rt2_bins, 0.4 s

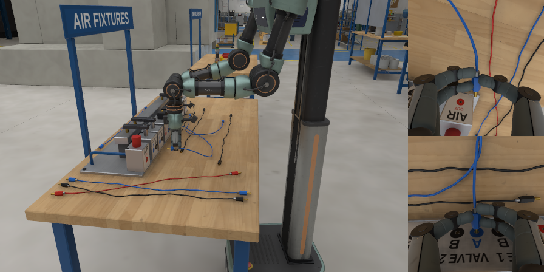R 477 -217 33, -1 0 -100, 17 99 0, 4, tips 0 -12 129, 12 8 130, -12 11 131. L 458 204 95, 0 0 -100, -5 100 0, 4, tips 0 12 130, 12 -8 131, -12 -11 131. Base. Camera 373 1315 584, -2 -93 -37, -100 2 -1

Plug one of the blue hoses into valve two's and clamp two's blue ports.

0 145 125 130 128 128 128 255 128 128 128 128 128 128 128 128 128 127 128 128 128 128 128 255 128 128 128 128 128 128 128 128 128 128 128 128
